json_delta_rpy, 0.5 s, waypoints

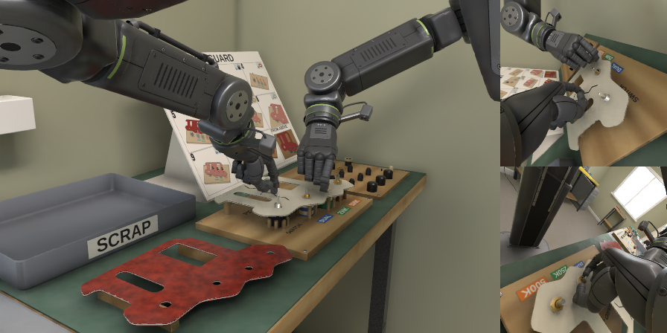R 447 -74 29, -4 4 -100, -66 75 6, 6, tips 14 26 90, 15 53 90, 5 36 58, -8 34 52, -18 33 47. L 474 59 35, 14 0 -99, -38 92 -5, 0, tips 27 -66 80, 24 -92 102, 5 -33 54, -8 -32 50, -19 -32 46. Base. Camera -68 461 273, 78 -57 -26, -59 -81 1

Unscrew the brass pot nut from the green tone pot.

{"right": {"position": {"x": 2.0, "y": -2.0, "z": 0.3}, "rotation": {"roll": 0.4, "pitch": 0.0, "yaw": -46.6}, "grip": 0.01, "thumb": {"thumb_x": 0.9, "thumb_y": 5.6, "thumb_z": -1.7}, "index": {"index_x": 1.0, "index_y": -3.8, "index_z": -0.5}, "middle": {"middle_x": 0.0, "middle_y": -0.2, "middle_z": 3.2}, "ring": {"ring_x": 0.0, "ring_y": 0.9, "ring_z": 1.9}, "little": {"little_x": 0.0, "little_y": -0.1, "little_z": 1.7}}, "left": {"position": {"x": -0.8, "y": 3.1, "z": -11.2}, "rotation": {"roll": 2.9, "pitch": 0.8, "yaw": -0.1}, "thumb": {"thumb_x": 0.0, "thumb_y": -0.2, "thumb_z": -0.1}, "index": {"index_x": 0.0, "index_y": 21.0, "index_z": 5.0}, "middle": {"middle_x": 0.0, "middle_y": 0.0, "middle_z": -0.1}, "ring": {"ring_x": 0.0, "ring_y": -0.1, "ring_z": -0.1}, "little": {"little_x": 0.1, "little_y": 0.3, "little_z": 0.5}}, "base": {"forward": 0.1, "left": 0.1, "turn_left": 0.0}}
